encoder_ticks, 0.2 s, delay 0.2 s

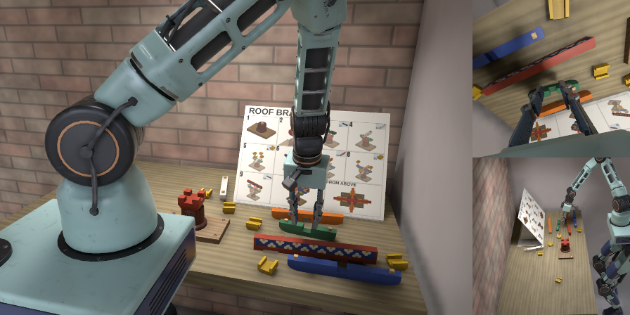R joints 71 46 39 118 -60 21 -160, 432 -272 76, 25 -3 -97, 13 99 0, 40. Torso joints 373. Base. Camera -363 -284 524, 91 22 -35, 24 -97 0
2851,2567,2489,3389,1369,2284,222,40,373,0,0,2048

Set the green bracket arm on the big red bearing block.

2832,2566,2479,3380,1388,2289,265,40,373,0,0,2048
